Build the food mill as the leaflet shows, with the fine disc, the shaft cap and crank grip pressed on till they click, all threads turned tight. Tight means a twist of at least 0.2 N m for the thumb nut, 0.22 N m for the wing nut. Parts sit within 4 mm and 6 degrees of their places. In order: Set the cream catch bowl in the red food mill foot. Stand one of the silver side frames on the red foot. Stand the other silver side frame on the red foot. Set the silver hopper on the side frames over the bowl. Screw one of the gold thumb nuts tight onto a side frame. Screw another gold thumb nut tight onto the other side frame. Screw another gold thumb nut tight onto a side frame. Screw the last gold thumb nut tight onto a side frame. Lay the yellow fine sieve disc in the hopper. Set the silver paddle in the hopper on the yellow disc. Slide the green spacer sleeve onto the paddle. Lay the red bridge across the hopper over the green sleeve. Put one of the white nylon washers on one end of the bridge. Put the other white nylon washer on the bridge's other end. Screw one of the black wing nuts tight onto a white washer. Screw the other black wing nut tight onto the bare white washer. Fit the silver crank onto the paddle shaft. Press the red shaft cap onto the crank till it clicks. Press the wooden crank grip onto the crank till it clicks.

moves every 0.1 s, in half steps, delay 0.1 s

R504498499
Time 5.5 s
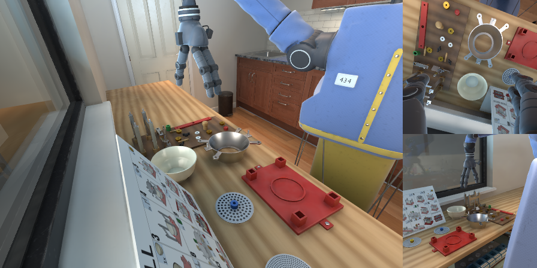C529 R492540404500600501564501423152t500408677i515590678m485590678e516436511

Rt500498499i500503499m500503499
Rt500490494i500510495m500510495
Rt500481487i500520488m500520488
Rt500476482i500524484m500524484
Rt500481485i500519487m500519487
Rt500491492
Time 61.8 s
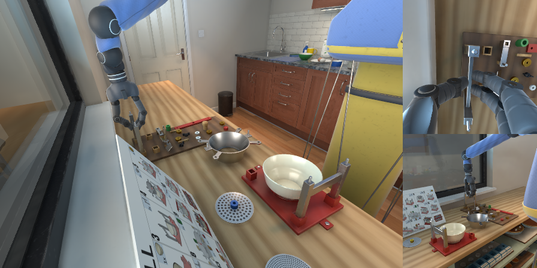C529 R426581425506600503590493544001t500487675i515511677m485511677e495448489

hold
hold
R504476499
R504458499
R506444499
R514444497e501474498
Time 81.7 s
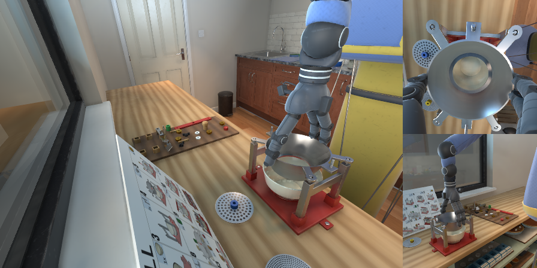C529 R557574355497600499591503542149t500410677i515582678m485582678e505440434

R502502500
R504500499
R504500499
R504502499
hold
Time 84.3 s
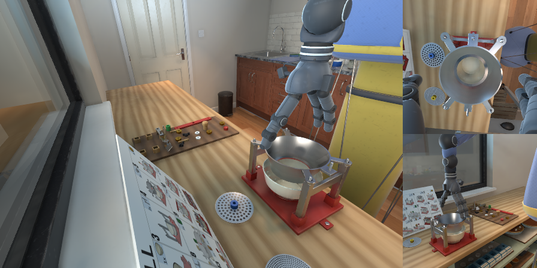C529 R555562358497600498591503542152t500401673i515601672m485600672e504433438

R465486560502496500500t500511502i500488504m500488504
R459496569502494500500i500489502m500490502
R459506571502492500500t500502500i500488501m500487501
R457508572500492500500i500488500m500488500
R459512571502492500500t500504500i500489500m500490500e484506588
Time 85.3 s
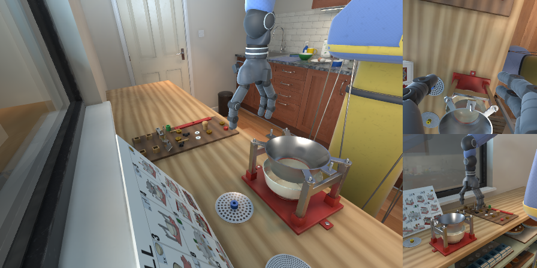C529 R534566393499600499584502554113t500427677i515562678m485563679e497431478

R459524569502492500500t500509500i500489500m500489500e501516580
R460524567502492500500t500509500i500489500m500489500e502512580
R460526567500490502500t500510500i500488500m500489500e506516577
R462526567500490502500t500510500i500488500m500488500e507516581
R460528567502490500500t500510500i500488500m500488500
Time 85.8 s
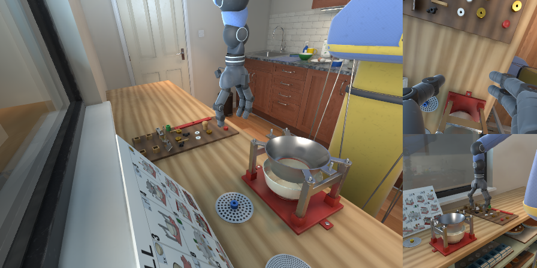C529 R522573411499600499579502561082t500441677i515545678m485546679e497435499

R462528565502492500500t500509500i500488500m500487500e511538588
R462532565500492500500t500511500i500494500m500488500e515554589
R460532567500492500500t500512499i500494499m500494499
R460532567500490500500t500512500i500496500m500496500
R464532564500492500500t500512500m500498500
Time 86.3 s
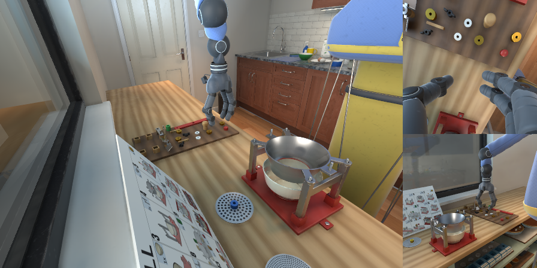C529 R511582429500600499574500567050t500458677i515532678m485531678e500444520

R465534560500494502500t500503499i500497499m500496499
R467534553t500510497i500490497m500491497
R472532546500498502500t500503500i500498500m500499500e519540553
R480528538t500509498i500495499m500496499
R488522526t500499501i500505501m500505501
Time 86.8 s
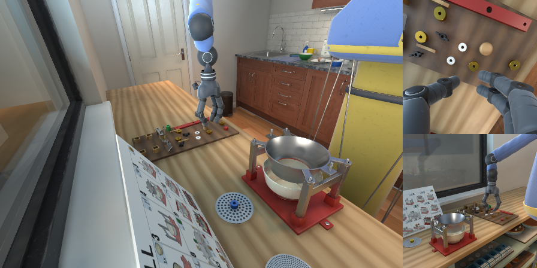C529 R503591444500600500571500570033t500470676i515525677m485525677e505450535

R493516512i500504501m500504501
hold
Rt500499501
hold
hold
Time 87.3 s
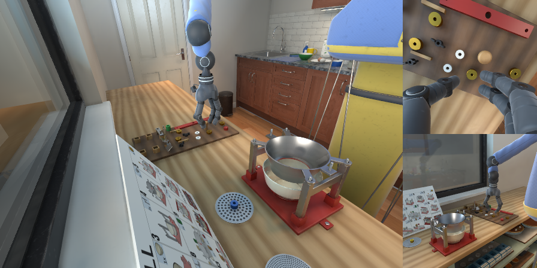C529 R501594446500600500571500570037t500469676i515529678m485529678e506453538

R502498501
R502502501
R504506501
R504508499
R504510499
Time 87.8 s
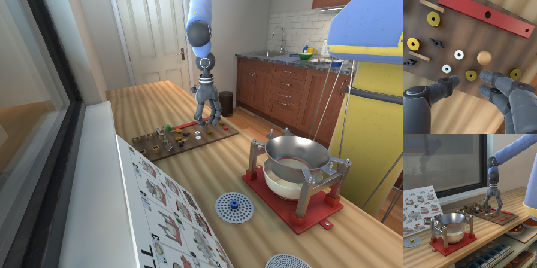C529 R501596447500600500571500570037t500469677i515529678m485529678e506454538

R502510501
R503510503
R502508501
R504508501
R504508499
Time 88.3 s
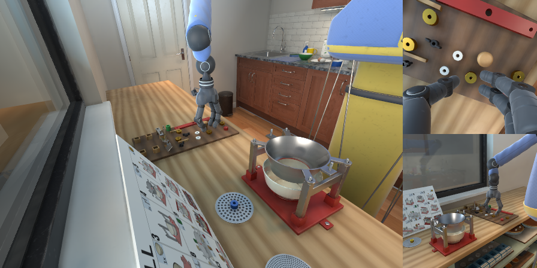C529 R501599447499600500571500570037t500469677i515529678m485529678e506456538

R504508499
R504508499500500498500
R504510499
R502510500500500500500
R502506500
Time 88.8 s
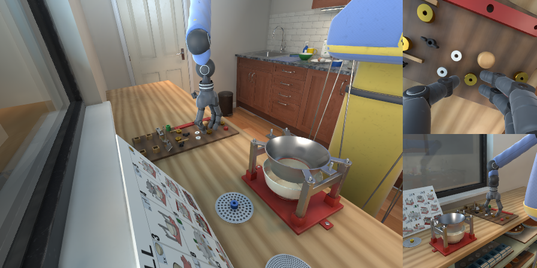C529 R501602447500600500571500570037t500469677i515529678m485529678e506457537

R502502500
R504502499
R504502499
R502502500
R502500500
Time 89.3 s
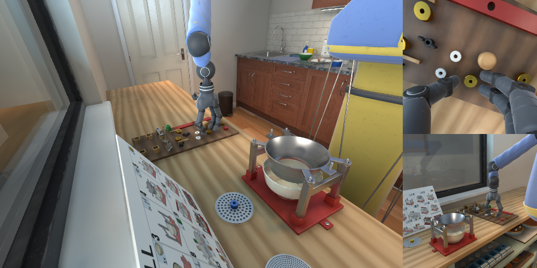C529 R501604447500600500571500570037t500469677i515529678m485529678e505458536

R504502499
R504502499
R502502500
R502502500
R504502499
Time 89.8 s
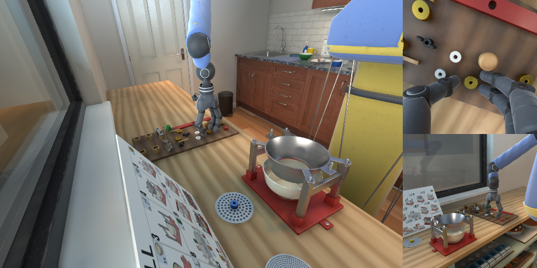C529 R501605447500600500571500570037t500469677i515529678m485529678e505459536

R504496499
Ri500501500m500501500
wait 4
R504500499t500507500i500493500m500493500
Rt500512500i500488500m500488500
R502500500t500511500i500489500m500488500
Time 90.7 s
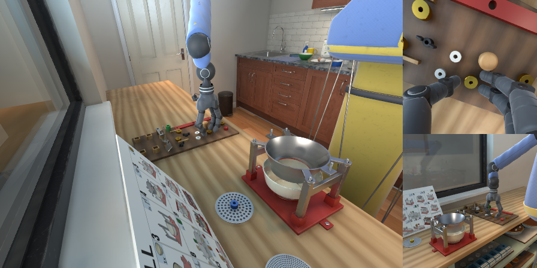C529 R501605447500600500571500570031t500473677i515526678m485526678e505459536

Rt500505498i500497499m500497499
Rt500508497i500494498m500495498
Rt500512495i500492497m500492497
hold
Rt500509497
